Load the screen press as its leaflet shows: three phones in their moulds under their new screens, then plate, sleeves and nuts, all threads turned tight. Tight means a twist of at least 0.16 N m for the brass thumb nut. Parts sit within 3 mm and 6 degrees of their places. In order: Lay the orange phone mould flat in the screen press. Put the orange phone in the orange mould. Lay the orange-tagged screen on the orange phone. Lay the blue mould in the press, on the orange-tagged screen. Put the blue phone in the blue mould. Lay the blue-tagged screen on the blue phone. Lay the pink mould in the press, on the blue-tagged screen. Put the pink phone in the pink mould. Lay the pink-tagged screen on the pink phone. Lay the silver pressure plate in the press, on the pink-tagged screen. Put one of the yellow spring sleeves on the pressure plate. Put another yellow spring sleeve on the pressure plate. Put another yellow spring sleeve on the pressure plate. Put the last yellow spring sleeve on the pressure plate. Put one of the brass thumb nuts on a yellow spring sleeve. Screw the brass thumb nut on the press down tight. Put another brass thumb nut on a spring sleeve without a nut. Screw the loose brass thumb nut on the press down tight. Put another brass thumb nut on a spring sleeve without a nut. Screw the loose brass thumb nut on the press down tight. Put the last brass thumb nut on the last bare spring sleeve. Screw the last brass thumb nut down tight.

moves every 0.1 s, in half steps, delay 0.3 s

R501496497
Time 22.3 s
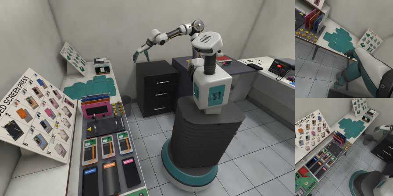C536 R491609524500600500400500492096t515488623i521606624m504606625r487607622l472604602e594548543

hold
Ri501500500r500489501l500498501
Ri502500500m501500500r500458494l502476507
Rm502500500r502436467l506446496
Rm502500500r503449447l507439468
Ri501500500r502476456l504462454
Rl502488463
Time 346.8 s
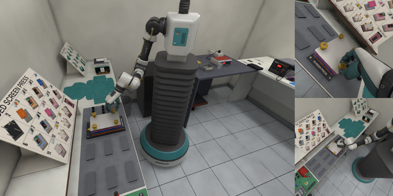C536 R449654423500600499414500448016t516531624i524562626m505563626r490541557l478541552e491621512

Rm500484493
R503498505500502500500i498486494r499501500
Rm500484493
hold
R503498503502496499500t501513496i498493498m500492497
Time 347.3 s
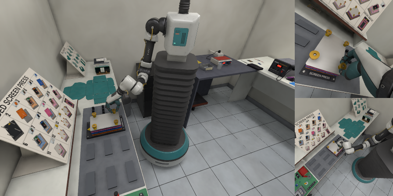C536 R449654422499600500401499486017t515531624i524561626m506564626r490542556l478542551e498623501

R503498503502490499500t499500500i499500501m499500500r501500500
R503498503500482500500t500498500i499502500m499502500
R503498503499472498500t500496500i499504500m499504500
R501500502499452498500t500490500i500511499m500509499r500499502l500499501
R500500500500424500500i500511499m500510499r500497504l500500503
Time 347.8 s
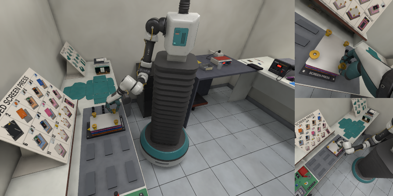C536 R449654423499600500401499484018t515530624i525562626m506565626r490543556l478542551e498623501

R500498500500406500500t500494500i499508499m501505499r499498506l500499503
R500496500500398500500i499502500r499499505l501498506
R502494499500396500500i499499500m500498500
R502494499498396501500r500500502l500500503
R504494498499396498500i500499500r500500502l500500502
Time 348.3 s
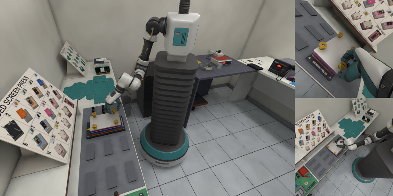C536 R449654423500600500419500441040t515520624i524575625m506575625r490541560l478541553e489621514

R504496498499400498500r500500502
R501494497497418499500r500500502
R501494497497454499500
hold
hold
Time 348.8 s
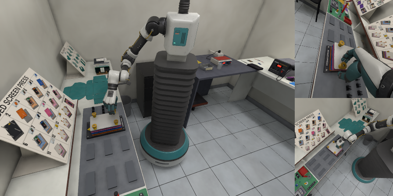C536 R449654423499600501493501400039t515520624i523574625m506573625r490541565l478539559e462605526

hold
Rt500504500i500496500m500496500
Rt500511500i500489500m500488500
Ri500489500
Rt500510500i500490500m500493500
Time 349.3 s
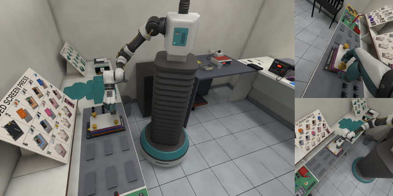C536 R448654423500600500514500401039t515520624i524574625m506573625r490540566l478539559e456600526

Rt500502500i501500500m500501499
Rt501510497i499495498m500493497r500500499
Rt503524491i498488496m500486494r500500497l501500498
Rt504535484i497481493m499479491
Rr500500497l501501497
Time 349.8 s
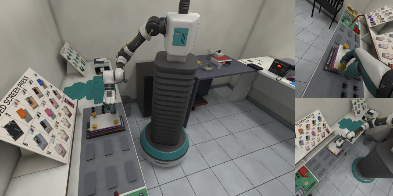C536 R448653423500600500513500401021t515529625i524564626m506566626r490540566l478539559e456600526

Rt504535484i496481493m499479491r500500497
R502498499500502500500i496482493l500500498
R502498499500518500500t504535483r500500497l500500498
R502498499500540500500t504534484l500500498
R502498499500554500500t504533485i497483494m499481491r500501497l500501498
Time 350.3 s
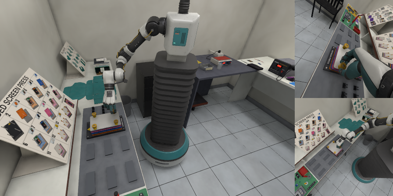C536 R448654423500600499513499401017t515531624i524562625m506564625r490541561l479540556e456600526

R502498499500558500500t505532486i497484494r500501497l500501498
R500498500501558502500t507530487i497485494m498481492l500501498
R500498500501558502500t509528488i497487495m498482492r500501498l500501498
R500498500503558501500t510527489
R500498500502556499500t511525490i496488496m500484493r500501499
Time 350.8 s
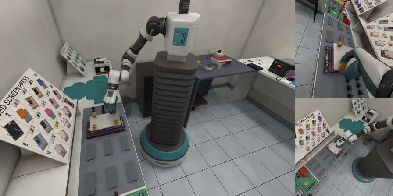C536 R449654423500600499477499403016t511532624i525561625m508565626r490541557l478541553e464607526

R498498501500538500500r500501499
R499498503t512524491i496489496
R499498503501504502500t513524491
Rt514524491
hold
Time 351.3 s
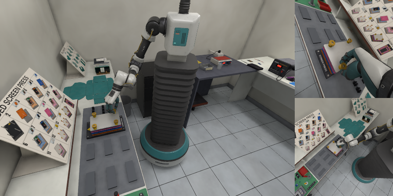C536 R449654423501600499440500420016t509532623i525560625m507564626r490542556l478542551e479616521

R499498503503508501500
R499498503503524501500t515524490m499484493
R499498503501532502500
R499498503501522502500t515525490i496488495
Rt515528488i496486494m499482492
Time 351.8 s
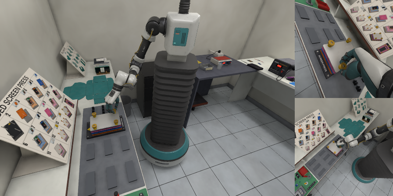C536 R449654423500600500437500422016t511532623i525561625m507564626r490543556l478542551e480617520

Rt515530487m498481491
Rt508530486i496485494m498478490
Rt499522491i497488496m499482492
R499496512502496499500t494496502i500498499m502495498
R502498514502490499500t494483506i501503500m502506501
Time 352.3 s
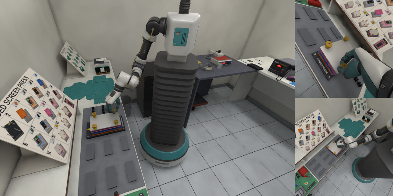C536 R449654422500600499429499430002t528543619i524557624m505563625r490543555l478542551e485619517

R504498514503478501500t493480506i502505500m501508501
R503498512503466501500t493478507i501506501m501508501
R502502510503438501500t489468508i500511501m501510500r500498503l500499501
R501506511503410501500t487463508i500510501m500507500r500498506l501498505
R498502505500396500500t485471503i499508501m500504500r500499505l500498504
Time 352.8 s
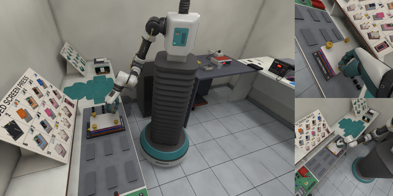C536 R449653421500600499435499424000t530549616i524561624m506566625r490543555l478542551e483618518

R500496500499396498500t493495500r500499503l501498504
R503494497497422499500t498506500r500501504l501498503
R505492496497458499500l501499503
Rt501506500r499501503
R504496498
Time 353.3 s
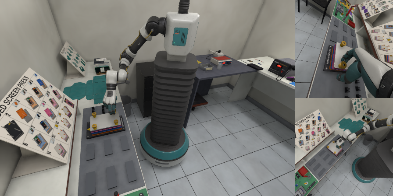C536 R448654424500600501503501400046t514512625i524573626m507574626r490540561l478539556e461604526

Rr500499501l500501501
Rt500507500i500492500m500492500r500499502l500501501
Rt500512500i500487500m500487500
Rt500512500m500487500
Rt500505500m500494500
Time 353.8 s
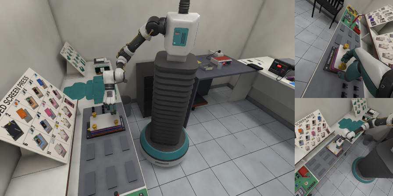C536 R449654423500600500514500401038t515520625i524573626m507574626r490541565l479539559e456600526

Rt500507498i499494498m499496498r500500499
Rt502522492i498488495m499490494r500500497l500500498
Rt504534485i497482492m499484491l501500497
Ri497482493r500500497
R502496499500506500500t505535484i497480492m499483492r500500497l501501498
R502496499500526500500t505535483r500500497l501500498
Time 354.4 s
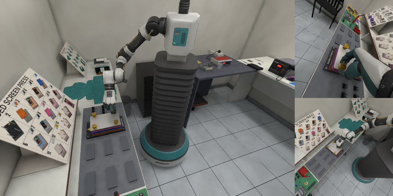C536 R448654423500600500514500401019t515529625i524563626m506563626r490540565l479539559e456600525

R503496501500546500500r500500497l500500498
R502496499500558500500t506534484r500500497l500500498
R502496499501556502500t508531486i495482493l500500498
R502496499501536502500t510530487m499483492r500501497l500501498
Rt513528488i495485494m499483492l500501498
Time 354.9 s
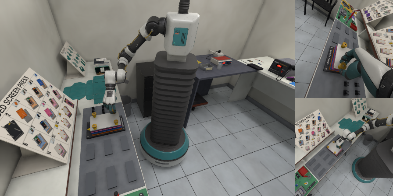C536 R448654423500600500498500400016t512531624i526562625m506563625r490540561l479540555e459603526

Rt512527489i496487495m500483493
Rt508526490m500484493r500501499l500501499
Rt506528489i497487495m500483492l500501499
R496496502501512502500
R496496502501528502500r500501499
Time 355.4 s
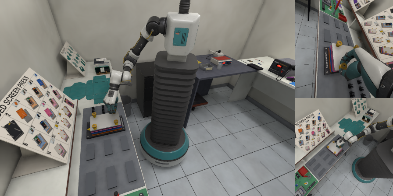C536 R449654423500600499473500404016t515531624i524560625m506564626r490541557l478541552e468609526

R498496501501530502500
R497498503501518502500
hold
hold
R497498503503518501500t509528489i498488495r499501500
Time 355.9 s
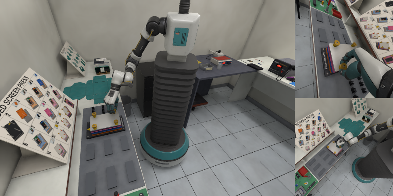C536 R449654422500600499459499409016t513531624i523560625m507565626r490542556l478542551e472612524

R497496503503534501500
R497496503503530501500
R495498504501514502500t511528488m497481491
hold
R495496504t513529488m498480491
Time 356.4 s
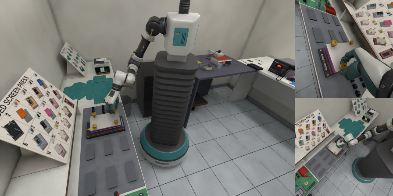C536 R449654422500600500447500416016t512531624i524559625m508566626r490543556l478542551e477615522

Rt513531486i496486494
R496496502501510502500t512532485i496484494m501480491
R496496502501526502500
R499496503503532501500t512532485m500481491
hold
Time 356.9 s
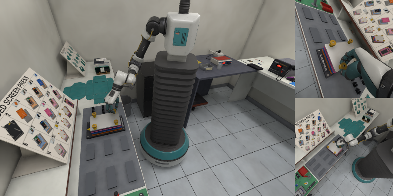C536 R449654423500600499444500417015t513532623i525560625m505564625r490543556l478542551e478616522

Rt514530487i495485494
R497498503500502500500t516528488i495486494m499481491
Rt516527489i496487495m499482492
Rt516526489i496488495m499483492
Rt513520493i497491496m499487494
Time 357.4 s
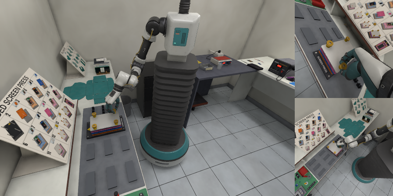C536 R449654422500600500432500426015t511532623i525559625m506565626r490543556l478542551e483618518

R497498503503498501500t504507498i498497499m500495498
R497496503503494501500t500499500i500501500m500501500
R497496503501490502500t500497500i500503500m500503500
R497496503501488502500t500495500i500505500m500505500
R499498503501488502500t503484500i499518499m500516499r500498503l500498504
R503494501500488500500t503485501i499520500m500512500r500499503l500499503
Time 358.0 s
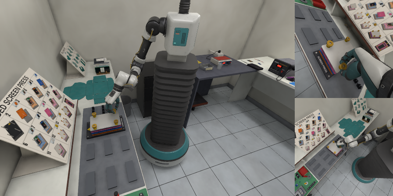C536 R449654422501600500434500425018t510530623i525560625m506566626r490543556l478542551e482618519

R504480498500490500500t504490501i498515500r500498507l501498506
R506460499i499504500m500501500r500500504l501500503
R524442513500496500500i499498500r500500504l500500503
R545428530i500497500r500500502l500500502
R560422543r500500502
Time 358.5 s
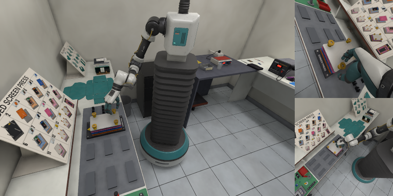C536 R448652423500600499441500419052t513514624i524582625m506580625r490541560l478540554e479616521

R562424544
R553440537502500499500r500500501l501500501
R537458527r500499501
R519478513
Rr500499501
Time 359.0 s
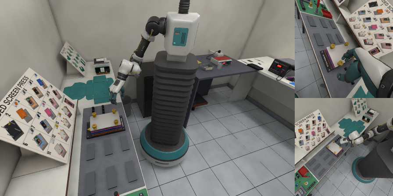C536 R458636430500600499443499418051t515514625i524579625m506580625r490541565l478540558e478615526

hold
R503498497
hold
hold
hold
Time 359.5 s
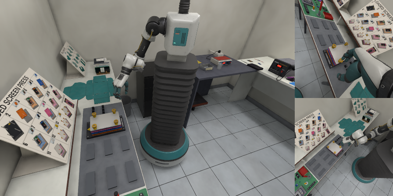C536 R463631434500600500443500418051t515514625i524579625m506580625r490540566l479540559e481616527

hold
hold
hold
hold
hold
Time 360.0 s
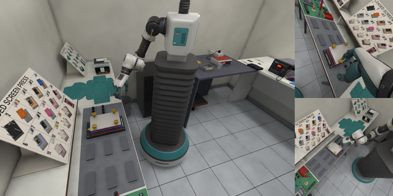C536 R463631434500600500443500418051t515514625i524579625m506580625r490540566l479540559e481616527

hold
hold
hold
hold
hold
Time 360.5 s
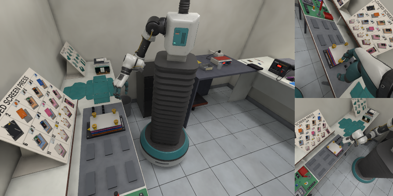C536 R463631434500600500443500418051t515514625i524579625m506580625r490540566l479540559e481616527

done
